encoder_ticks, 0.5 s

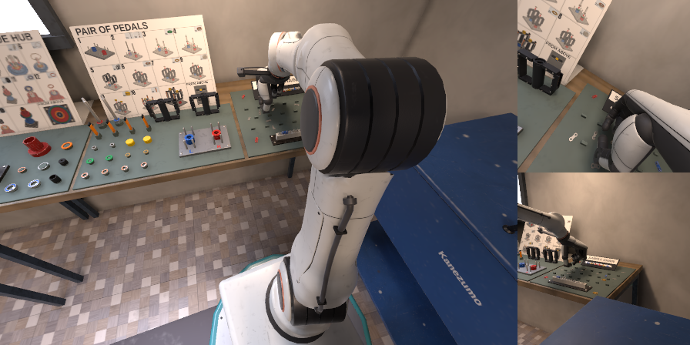R joints 17 6 103 -1 37 -19, 663 -151 26, 4 5 -100, 97 -22 3, 1, tips 24 50 155, 26 83 157, 9 62 106, -14 57 93, -30 56 84. Torso joints 251. Base. Camera 12 110 510, 59 -21 -78, -36 -93 -1
2241,2119,3225,2041,2467,1834,1,24,50,155,26,83,157,9,62,106,-14,57,93,-30,56,84,251,0,0,2048

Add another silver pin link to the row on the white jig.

2163,2107,3238,1670,2507,2370,2,24,50,155,26,83,157,8,62,106,-14,57,94,-30,56,84,251,0,0,2048
